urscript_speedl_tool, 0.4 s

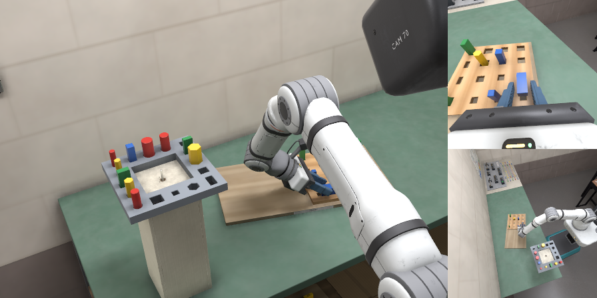R 209 911 1126, 78 62 13, 17 -1 -98, 34. Camera 1738, -4 56 83, 100 7 0

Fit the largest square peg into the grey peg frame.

speedl(in_tool([-0.016, 0.000, 0.007, 0.01, 0.10, 0.01]), a=5)
rq_move(176)
